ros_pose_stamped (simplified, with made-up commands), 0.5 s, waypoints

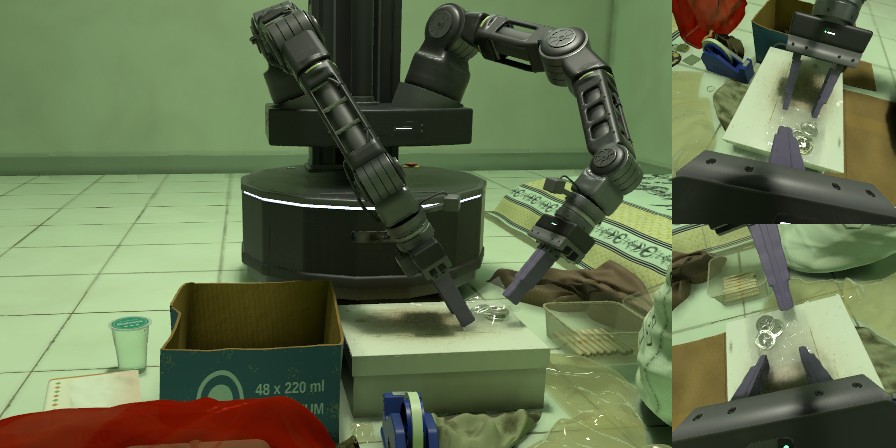R 601 68 118, 1 53 -85, 100 -1 0, 52. L 623 150 150, 7 -64 -76, -100 -6 -3, 0. Camera 1707 -281 511, -97 12 -21, 12 99 1
right_pose: {position: {x: 0.6014, y: 0.0677, z: 0.1176}, orientation: {x: -0.684, y: -0.675, z: -0.196, w: 0.192}}
right_gripper: {position: 0.0519}
left_pose: {position: {x: 0.6233, y: 0.1498, z: 0.1505}, orientation: {x: 0.681, y: -0.646, z: 0.261, w: 0.223}}
left_gripper: {position: 0.0000}

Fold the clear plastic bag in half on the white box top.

right_pose: {position: {x: 0.6013, y: 0.0678, z: 0.1169}, orientation: {x: -0.684, y: -0.675, z: -0.196, w: 0.192}}
left_pose: {position: {x: 0.6238, y: 0.1540, z: 0.1223}, orientation: {x: 0.681, y: -0.647, z: 0.261, w: 0.222}}
